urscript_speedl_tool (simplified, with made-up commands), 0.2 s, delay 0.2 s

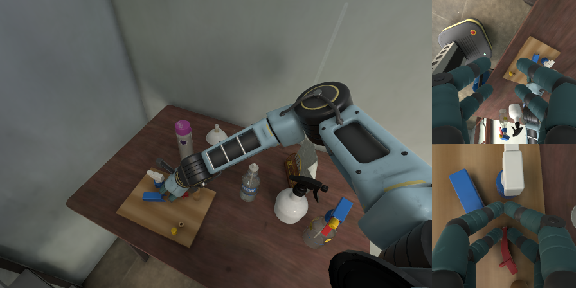R -152 600 358, -48 84 26, 44 -2 90, 0, tips 18 -6 131, 19 7 130, -19 10 131, -19 -9 131. L -384 282 138, 15 98 9, -7 -9 99, 28, tips 18 22 131, 19 -22 131, -19 -22 131, -19 22 131. Base. Head -23 47. Camera 638, 0 73 68, 100 0 0

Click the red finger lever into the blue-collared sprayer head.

right: speedl(in_tool([-0.022, 0.035, -0.022, -0.43, -0.03, 0.66]), a=5)
right: rq_move(255)
right: set_thumb([0.000, 0.000, 0.000])
right: set_index([0.000, 0.000, 0.000])
right: set_middle([0.000, 0.000, 0.000])
right: set_ring([0.000, 0.000, 0.000])
left: speedl(in_tool([0.000, 0.000, 0.000, 0.00, 0.00, 0.00]), a=5)
left: rq_move(192)
left: set_thumb([0.000, 0.000, 0.000])
left: set_index([0.000, 0.000, 0.000])
left: set_middle([0.000, 0.000, 0.000])
left: set_ring([0.000, 0.000, 0.000])
set_base([0.000, 0.000, 0.00])
set_head([0.00, 0.00])
